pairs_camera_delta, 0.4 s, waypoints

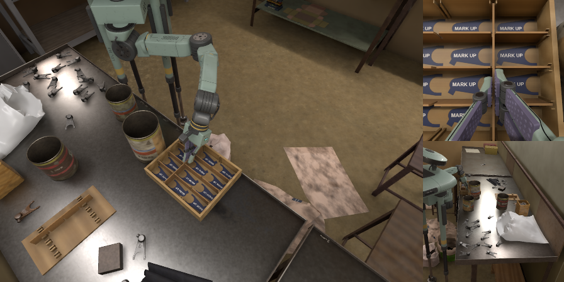R -83 64 928, -27 77 58, -75 -54 37, 2. Base. Camera 840, -1 -57 -82

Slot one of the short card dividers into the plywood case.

position x=+0 y=+0 z=+0 rotation rx=+0.0 ry=+0.4 rz=-0.3 grip=+13 | base forward=+0 left=+0 turn_left=+0.0
